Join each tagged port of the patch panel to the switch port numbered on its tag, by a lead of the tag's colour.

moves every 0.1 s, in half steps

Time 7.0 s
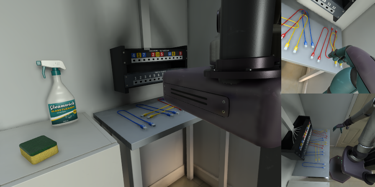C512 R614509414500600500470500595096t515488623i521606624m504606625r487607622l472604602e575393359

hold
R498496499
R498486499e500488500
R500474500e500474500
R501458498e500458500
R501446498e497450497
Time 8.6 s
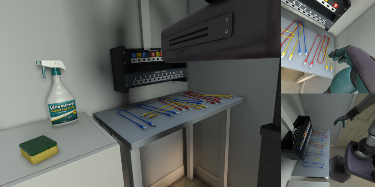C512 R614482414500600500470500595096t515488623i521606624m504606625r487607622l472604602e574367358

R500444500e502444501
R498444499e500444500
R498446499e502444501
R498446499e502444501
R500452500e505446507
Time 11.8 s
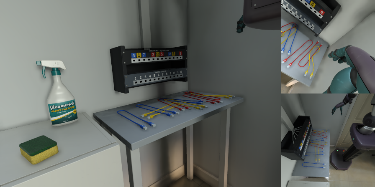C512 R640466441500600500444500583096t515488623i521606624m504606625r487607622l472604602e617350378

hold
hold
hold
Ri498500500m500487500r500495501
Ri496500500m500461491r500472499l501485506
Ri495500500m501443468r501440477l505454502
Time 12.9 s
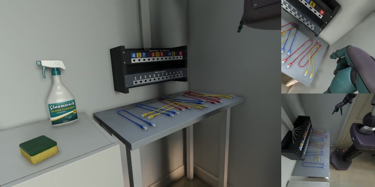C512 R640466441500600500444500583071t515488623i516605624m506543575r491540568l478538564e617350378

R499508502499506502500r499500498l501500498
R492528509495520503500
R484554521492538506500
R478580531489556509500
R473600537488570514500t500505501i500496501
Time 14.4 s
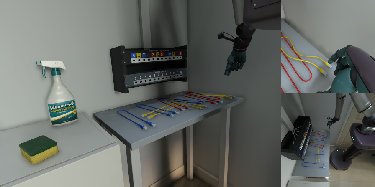C512 R622523461467594511565514575047t515504624i515589626m506543574r490540567l479539560e602387428

R467616532511570515500t500504500i500496500e408628547
R468606530511560512500t500504500i500496500
R471594527508546509500t500504500i500496500
R473582524506534505500t500504500i500496500
R477568520t500504500i500496500
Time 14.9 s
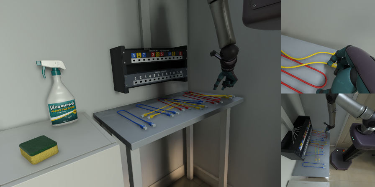C512 R616544469467590529588517545038t515510624i515583626m506543574r490540567l479539560e587410435

R480560517t500504500i500495500
R488554511t500503500i500495500
R496552502t500503500i500495500
R503538487t500504500i500494500
R511522472t500504500i500494500
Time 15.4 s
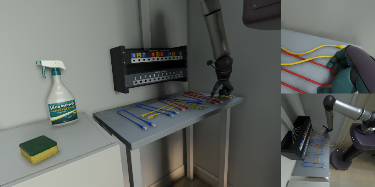C512 R614555471468590531589517541031t515514624i515576626m506543574r490540567l479539560e583422436

R514510459t501504500i500495500
R518508449499500502500t500504500i499495500
R520506443t500504500i499496500
R523506440t500505500i499497500
R524504439t500505500i499498501
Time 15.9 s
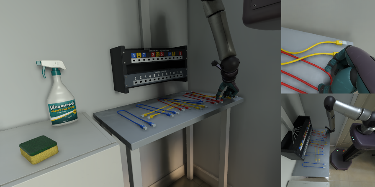C512 R617556463468589532589517542018t515521624i516564625m506543574r490540567l479539560e586423437

R526502435t500505500i499499501e516512506
R525502432t500505500i499499501e516514506
R524500433t500505500i499498501
R522492442t500505500i500497501
R517482454t500506500i500497501
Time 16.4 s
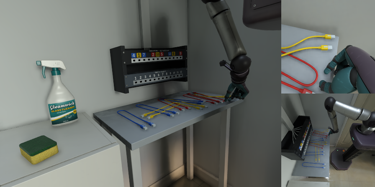C512 R622556451468589532589517541007t515528625i516558625m506543574r490540567l479539560e590425439

R510468474t500506500i501495500
R504460490t500505500i501494500
R501468498t500505500i501495500
Rt500505500
R501492498t500505500
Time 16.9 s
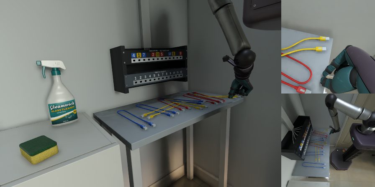C512 R623551448468589532589517541000t515536625i517551626m506543574r490540567l479539560e591420438

Rt500505500
Rt500506500
Rt500505498i500496499r500500499l500500499
Ri500497499m500500498r500501498l500500498
Rt500504498i500496499r500500497
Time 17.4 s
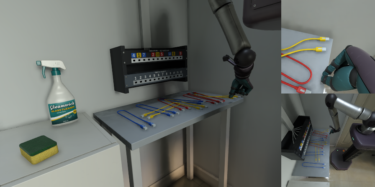C512 R623550448468589532589517542000t515539625i517551625m506543574r490540566l479539559e591420438

R500498497t501505498i501495498m500500497r500500497l500500498
Rm500500497r500500497l501501498
Rt501505499i501497499m500500497l501501498
Rt500504499i500499500m500500499r500501499l500501499
hold
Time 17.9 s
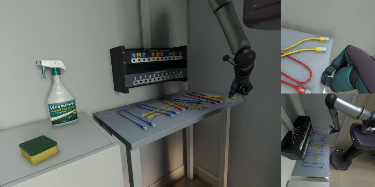C512 R623550448468589532589517542000t515538625i518549625m506543569r490540562l479540556e591420438

Rt500504499i500501500m500500501r500500501l500500501
Rt501506498i501497499
R497486497500498500500t501505498m500500499r500500499l501500499
R491464498500492500500t501503499i500500499m501500500r500500499l501500500
R473452497501476498500m500500501r500500501
R449454498501456498500t500504499i499499500m500500501r500500501
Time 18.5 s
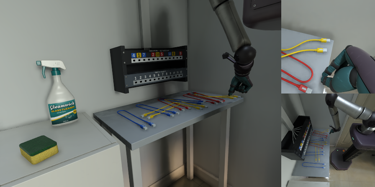C512 R622546447467589530587517545000t515538625i518549625m507543570r490541562l479540557e591415437

R427466495501438496500
R413476496501428496500e458488484
R407484493503420497500t500502499i500501500e458498487
R404488490504416498500t501496500i500507501m500500502r500500501l500499501
R403492486506412500500t501490500i499514500m500500503r500500502l500500502
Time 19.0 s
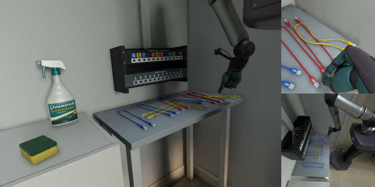C512 R605541446459590513556514581000t514538624i517552626m506543571r490541563l479540557e583412434

R401494485507410501500t500489500i498514500m500500503l500500502
R401494482506410502500t500492500r500500502l500500502
R401494479505408504500e467502487
R402494478505408504500e464502484
R401496477503406505500e458500481
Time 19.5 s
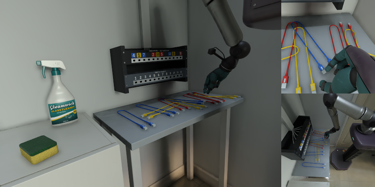C512 R584540442457590489497511599012t515528624i515566626m506544574r490540566l479539560e576413432

R401496477503408505500
R401498477502406507500
R402498475502408507500t500501500
R403498474501406508500e455506476
R402500472501408508500e447510472
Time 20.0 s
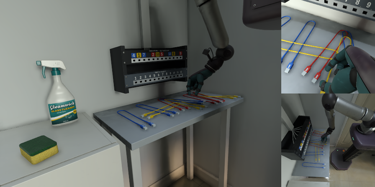C512 R565540436469588465437508577012t515528624i515566626m506544574r490540566l479539560e568413428

R402500472499408507500e443516468
R403502471499410507500e440522466
R405502469498410506500e441526464
R407504469496412507500e442532463
R410504469495416506500
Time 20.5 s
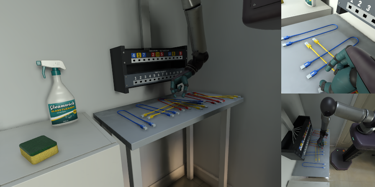C512 R546540430492587451403505525011t515528624i515566626m506544574r490540566l479539560e556417421

R416508471496422505500
R422510471496428505500
R432518472495434503500
R443530471495442503500
R460540473496458502500
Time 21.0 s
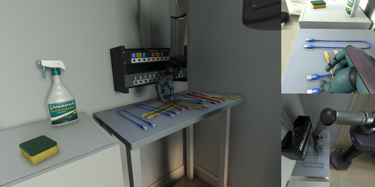C512 R531543424515585450403502475011t515528624i515566626m506544574r490540566l479539560e547426414

R480548477499476502500
R496540483
hold
hold
R501502498
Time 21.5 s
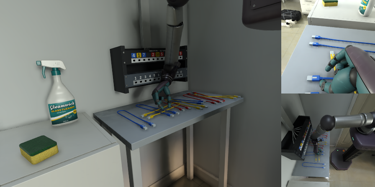C512 R528550421520585451407502465011t515528624i515566626m506544574r490540566l479539560e545434412

hold
hold
R510506482502498501500t500499500i500501500
R516512469
R519522463502496501500
R517526472
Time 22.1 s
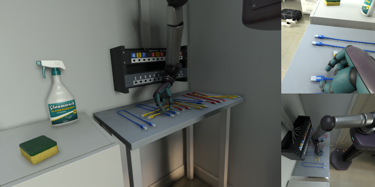C512 R530552417520585452407501464012t515527624i515566626m506544574r490540566l479539560e545434412

R512528484
R507524492
R504520495
R503514497
R501508498
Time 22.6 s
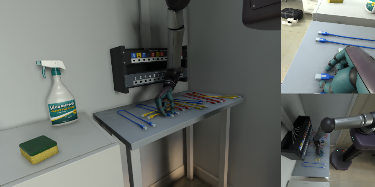C512 R531557415520585452407501463013t515527624i515566625m506544574r490540566l479539560e545437412

hold
R504508498t500505500i500496500
hold
Rt499505500i500496500
Rt499504500i500495500
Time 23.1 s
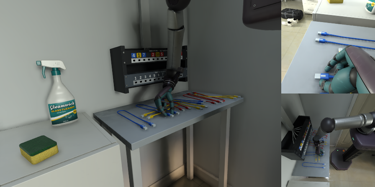C512 R531557415520585452407500463009t516530624i516564626m506543574r490540566l479539560e545437412

Rt499504500i500495500
Rt499504500i500494500
Rt499505500i500493500
Ri500492499
Rt499501500
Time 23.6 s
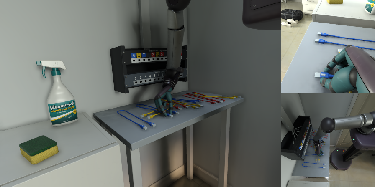C512 R530557415519585452407500463003t516534625i516561627m506543574r490540566l479539560e545437412

Rt500507497i501488496m500500499r500500499l500500499
Rt501514495i503481493m500500497r500500497l500500497
Rt502520492i504477490l501500497
R508504499i503479491m500500497r500500497
R506498500t500519493m500500497r500500497l501501498
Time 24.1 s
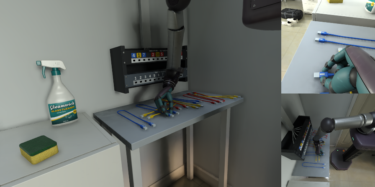C512 R531557416520586452407501463000t517536624i522559626m506544571r490540563l479539557e545438412

R503490500t500518494i498478491m500500497l501500498
R503484503i504479492m500500497r500500497l500500498
R502476504t501516494i503482493m500500497r500500497l500500498
R502474504t501511496i501488496m500500497l500500498
R500480503t502509497i497490496m500500497r500501497l500501498
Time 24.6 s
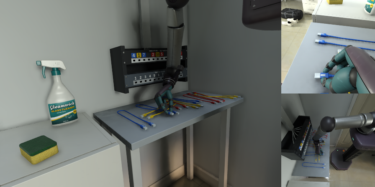C512 R531554416520586452407501463001t515535624i517558626m506544566r490540559l479540554e545435411

R502488501t503510497i500491497m500500497l500501498
Ri501491497m500501498
Rm500501498r499501499l500501499
hold
hold
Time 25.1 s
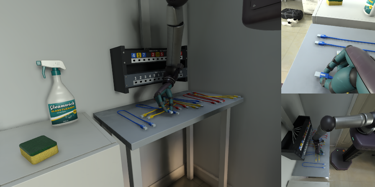C512 R531553416520585452407501463002t517534624i516558626m507545563r490542556l478541551e544434411

Rt500511497r500502499
R503494500t501512496i502489496
R503476500497500500500t500514496i502488496
R502452501493504499500i502487496
R502434507489516498500
R502428513486532495500
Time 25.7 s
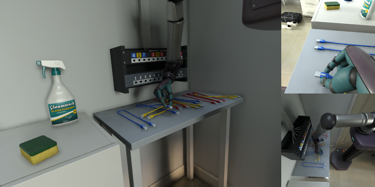C512 R531545417519583448406501467001t516535624i516559626m507545563r490543556l478542551e545430411

R505438518484546497500
R507450519484556497500
R506462521484562500500
R506470521484564500500
R507474519485564502500
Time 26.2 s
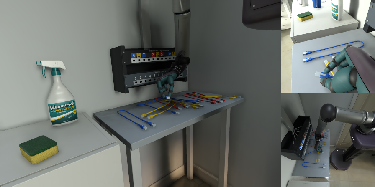C512 R530536420497577436400501506001t516535624i516559626m507545563r490543556l478542551e550421416

R507476519486566504500
R508476521488568505500
R507476519488570505500
R507478519489570506500
R508480518489570506500
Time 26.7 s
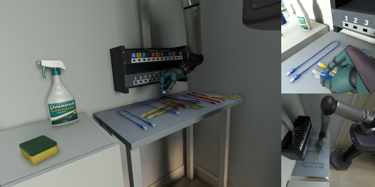C512 R530531425464571439414500551001t516535624i516559626m507545563r490543556l478542551e558415421

R508480518491570508500
R507480517489570509500
R505480515492570509500
R505480515494570510500
R504480514495570509500e512492505
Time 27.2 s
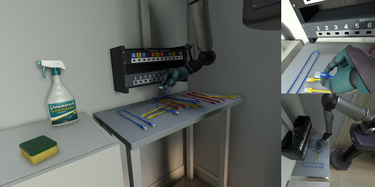C512 R529527429434564460448500585001t516535624i516559626m507545563r490543556l478542551e565411425

R504480514496572507500e503494500
R502478513498572506500
R501478514500572506500t501514495i503484494
R501478514500572506500t501513496i502486495
R500478516502572504500t501516495i503483494
